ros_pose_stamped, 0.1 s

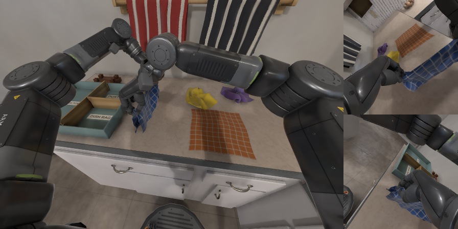R 367 175 156, 0 0 -100, 0 100 0, 0, tips 14 47 121, 21 57 125, 4 54 124, -10 43 56, -22 42 51. L 570 175 157, 0 0 -100, 0 100 0, 0, tips 15 -69 111, 21 -45 121, 5 -39 117, -10 -43 56, -22 -42 51. Base. Head 8 42. Camera 93 13 431, 71 10 -69, 14 -99 0
right_pose: {position: {x: 0.3672, y: 0.1751, z: 0.1564}, orientation: {x: -0.001, y: -1.000, z: 0.001, w: 0.001}}
right_gripper: {position: 0.0000}
right_thumb: {thumb_x: 0.0141, thumb_y: 0.0471, thumb_z: 0.1212}
right_index: {index_x: 0.0209, index_y: 0.0569, index_z: 0.1247}
right_middle: {middle_x: 0.0040, middle_y: 0.0539, middle_z: 0.1236}
right_ring: {ring_x: -0.0100, ring_y: 0.0431, ring_z: 0.0561}
right_little: {little_x: -0.0219, little_y: 0.0420, little_z: 0.0509}
left_pose: {position: {x: 0.5704, y: 0.1746, z: 0.1573}, orientation: {x: -0.001, y: -1.000, z: 0.001, w: 0.001}}
left_gripper: {position: 0.0000}
left_thumb: {thumb_x: 0.0147, thumb_y: -0.0692, thumb_z: 0.1108}
left_index: {index_x: 0.0215, index_y: -0.0453, index_z: 0.1208}
left_middle: {middle_x: 0.0050, middle_y: -0.0393, middle_z: 0.1175}
left_ring: {ring_x: -0.0101, ring_y: -0.0431, ring_z: 0.0559}
left_little: {little_x: -0.0218, little_y: -0.0420, little_z: 0.0507}
base: {forward: 0.0000, left: 0.0000, turn_left: 0.000}
head: {pan: 0.139, tilt: 0.732}

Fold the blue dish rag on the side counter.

right_pose: {position: {x: 0.3676, y: 0.1752, z: 0.1567}, orientation: {x: -0.002, y: -1.000, z: 0.001, w: 0.001}}
right_thumb: {thumb_x: 0.0205, thumb_y: 0.0783, thumb_z: 0.1006}
right_index: {index_x: 0.0200, index_y: 0.0370, index_z: 0.1157}
right_middle: {middle_x: 0.0051, middle_y: 0.0379, middle_z: 0.1143}
right_ring: {ring_x: -0.0101, ring_y: 0.0434, ring_z: 0.0560}
right_little: {little_x: -0.0214, little_y: 0.0415, little_z: 0.0514}
left_pose: {position: {x: 0.5707, y: 0.1745, z: 0.1570}, orientation: {x: -0.001, y: -1.000, z: 0.001, w: 0.001}}
left_thumb: {thumb_x: 0.0198, thumb_y: -0.0770, thumb_z: 0.1049}
left_index: {index_x: 0.0194, index_y: -0.0352, index_z: 0.1153}
left_middle: {middle_x: 0.0050, middle_y: -0.0353, middle_z: 0.1151}
left_ring: {ring_x: -0.0102, ring_y: -0.0433, ring_z: 0.0558}
left_little: {little_x: -0.0212, little_y: -0.0413, little_z: 0.0512}
